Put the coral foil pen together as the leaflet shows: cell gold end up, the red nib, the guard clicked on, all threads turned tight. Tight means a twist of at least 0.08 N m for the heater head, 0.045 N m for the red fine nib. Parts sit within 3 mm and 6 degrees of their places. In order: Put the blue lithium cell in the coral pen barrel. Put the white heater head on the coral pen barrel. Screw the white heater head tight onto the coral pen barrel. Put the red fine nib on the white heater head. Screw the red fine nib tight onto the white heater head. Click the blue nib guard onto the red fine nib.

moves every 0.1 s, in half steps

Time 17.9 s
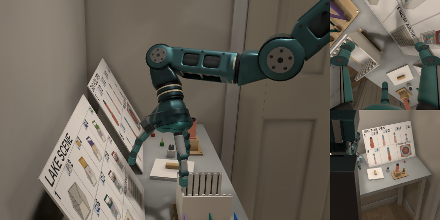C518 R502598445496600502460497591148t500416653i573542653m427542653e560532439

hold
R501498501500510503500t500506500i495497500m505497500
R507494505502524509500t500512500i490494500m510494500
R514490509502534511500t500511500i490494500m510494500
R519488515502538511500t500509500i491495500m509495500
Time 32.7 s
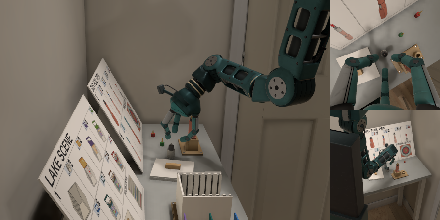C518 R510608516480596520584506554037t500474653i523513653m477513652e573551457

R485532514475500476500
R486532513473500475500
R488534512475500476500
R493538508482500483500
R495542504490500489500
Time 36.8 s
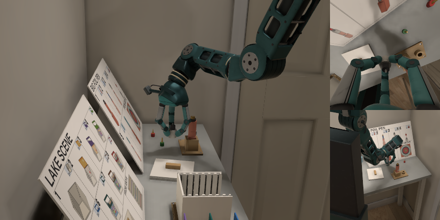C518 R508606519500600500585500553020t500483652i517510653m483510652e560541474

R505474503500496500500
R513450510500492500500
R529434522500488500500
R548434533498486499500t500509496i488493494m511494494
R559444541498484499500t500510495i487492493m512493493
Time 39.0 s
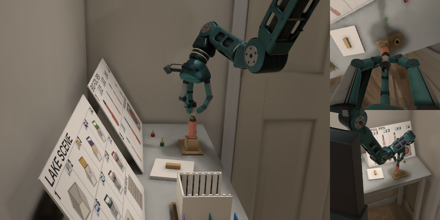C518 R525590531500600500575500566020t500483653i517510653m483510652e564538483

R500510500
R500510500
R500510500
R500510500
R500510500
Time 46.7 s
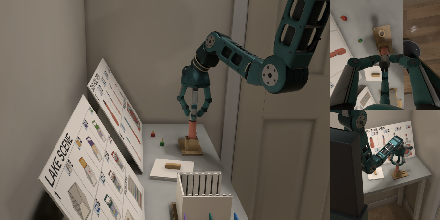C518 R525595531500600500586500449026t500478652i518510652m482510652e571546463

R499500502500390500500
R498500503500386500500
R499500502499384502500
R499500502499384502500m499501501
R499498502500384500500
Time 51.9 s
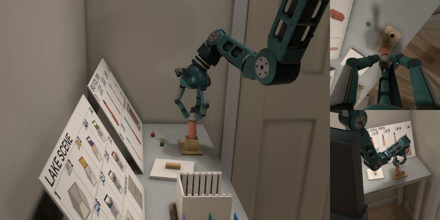C518 R525595531500600500598499519029t500476652i519511652m480511652e569543472

R499500502499386502500
R499500502499386502500
R500498500498410499500
R500498500498454499500
hold
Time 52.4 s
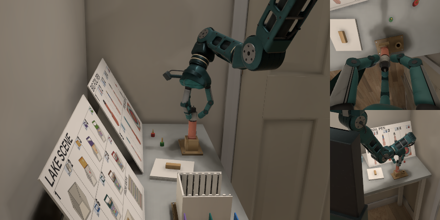C518 R525595531500600500562500579030t500476652i520512652m480512652e563537485

R501500498
R501500498500500500500
R500500500
hold
Rt500504500i497498500m503498500
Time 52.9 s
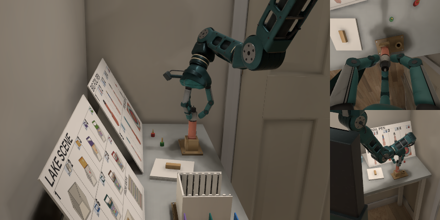C518 R525595531499600500562501579030t500476652i520512652m480511652e563537485

R500500500500504500500
R500500500500508500500t500504500m503498500
R500500500500510500500t500505500i497498500m503498500
R500502500501534498500t500499500i501500500m504498500
R500502500501574498500t500501500i499500500m501500500
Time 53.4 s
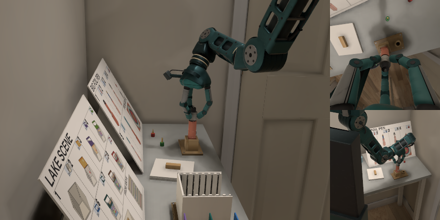C518 R525595531500600500575500566023t500480653i518510652m484509653e564538483

R501502498500604500500t500505497i494497497m505497497
R501500498500614500500t500510496i489493495m509495495
R501500498500616500500t500512495i486492493m512493494
R500498500502616501500
R500498500502616501500m511493494
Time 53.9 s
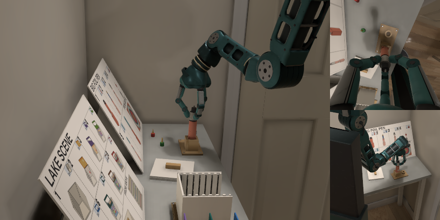C518 R525595531500600499595500470020t500481652i516510652m485509652e570544468

R500498500503616499500
R498498499502590501500
R498498499502546501500
hold
R500500500t500507497i492495496m507496496
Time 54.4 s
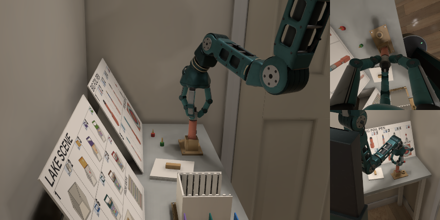C518 R525595531500600500568500426020t500481652i517510652m485509652e571546462

Ri492494496
R500500500500498500500t500504498i496497498m504498498
R501500498500496500500t500501500i499500500m501500500
R501500498500494500500t500499500i501500500m499500500
R500500500500490500500t500499500i501501500m499501500
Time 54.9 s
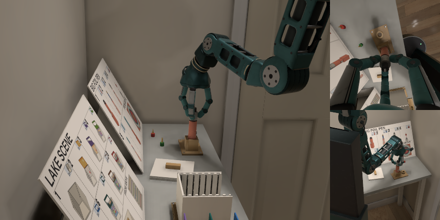C518 R525595531500600500570500428023t500480653i518510652m484509652e571546462

R500500500500464500500t500498500i502501500m498501500
R500500500500426500500
R500500500500396500500
R501500503500386500500
R501500503500384500500
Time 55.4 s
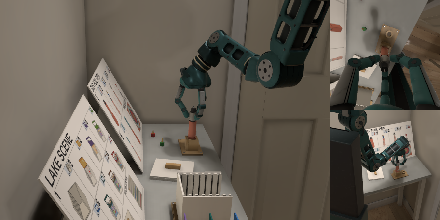C518 R525595531500600500600500497027t500478653i520511652m482510652e570544469

R499500502500384500500i500500499
R499500502497384501500t500499500m499501500
R500498500498384499500
R500498500498410499500
R498500499498454499500i501500501
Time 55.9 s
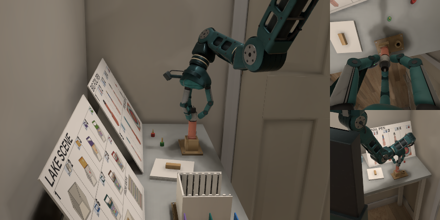C518 R525595531500600500566500575028t500477653i519511651m481511652e564537484

R500500500498486499500m499501501
hold
Rm499501500
R500500500500502500500t500506500i496498500m505497500
R499500502500504500500
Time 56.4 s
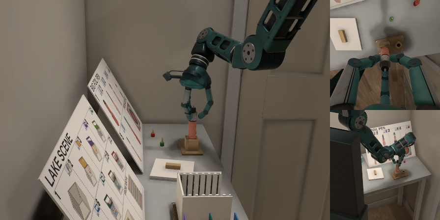C518 R525595531500600500562500579025t500480653i519511653m482510653e563536485

R500500500500508500500t500506500i496497500
R500500500500512500500t500500499i499500500m505497500
R501502498500534500500t500505497i494497497m506497497
R502502501500574500500t500510495i489494494m510494494
R500502500500604500500t500512495i487493493m511493493
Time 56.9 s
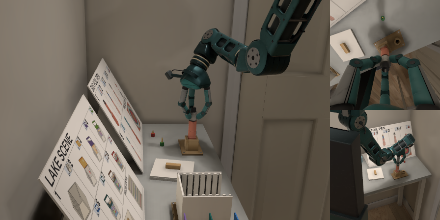C518 R525595531500600499587500550020t500482652i517510652m485509652e565539481

R501500498502614501500t500512495i487492493m513493493
R501500498502614501500m513492493
R501500498500616500500
R500500500500616500500i487492493
R500500500501614498500
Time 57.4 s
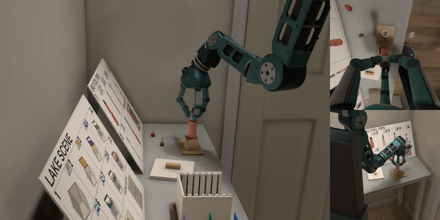C518 R525595531500600499591500460020t500482652i517510652m485509652e570545466

R498498499503590499500
R498498499502546501500
hold
hold
R500500500501498498500t500509497i490494495m510494495
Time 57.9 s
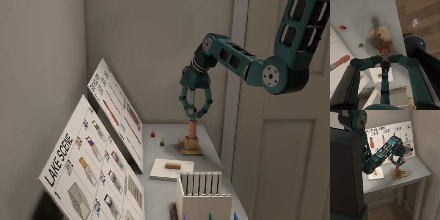C518 R525595531499600500568500427020t500482652i517510652m485509652e571546462

R500500500501496498500t500503499i496498499m504498499
R500500500500492500500t500499500i501500500m499500500
R501500498500480500500i501501500m499501500
R501500498500444500500t500498499i501501499m498501499
R502500501498408499500t500498499i502501499
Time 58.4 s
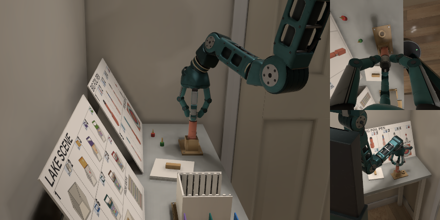C518 R525595531500600500586500449025t500479652i519511652m482510652e571546463

R501500503500390500500t500497500i502501500m498501500
R499500502499386502500t500498500m498501500
R499500502499384502500i500500501
R499498502500384500500
R500498500500384500500m499501500
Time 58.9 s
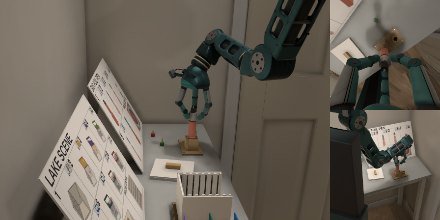C518 R525595531500600501588500547029t500477652i520512653m481511652e567541477

R500500500498392499500
R500500500497430501500
hold
hold
R500498500i501500500
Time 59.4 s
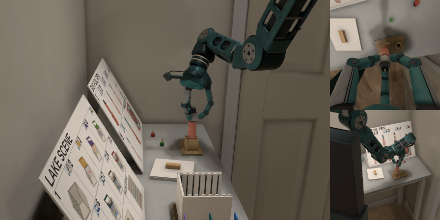C518 R525595531499600500562501579030t500477652i520511653m480512652e563537485

Rt500499500
hold
R499500502
R498500503
hold
R500500500
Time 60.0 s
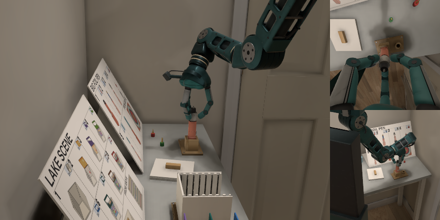C518 R525595532499600500562501579031t500476652i521512653m480512652e563536485

hold
hold
R500500500501502498500t500504500i495497499m504498500
R500500500501504498500
R500500500500508500500t500504500i495497500m504498500
R500500500499518502500t500505500i496498500m504497500
